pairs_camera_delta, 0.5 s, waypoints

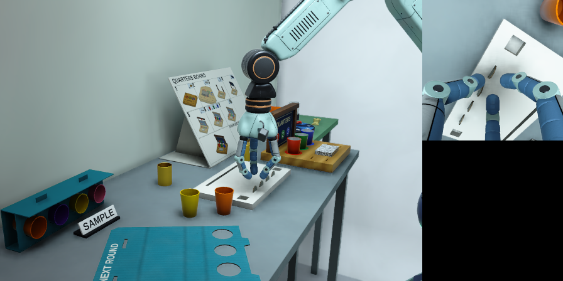R 106 75 992, -1 96 27, -88 -14 45, 23, tips 0 -19 147, 17 10 147, -17 10 147. Base. Camera 398, 1 -96 -26

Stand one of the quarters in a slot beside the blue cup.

position x=-1 y=+32 z=+10 rotation rx=-0.1 ry=+0.1 rz=+0.1 thumb thumb_x=+0 thumb_y=+1 thumb_z=+0 index index_x=+1 index_y=+0 index_z=+0 middle middle_x=+0 middle_y=+0 middle_z=+0 | base forward=+0 left=+0 turn_left=+0.0
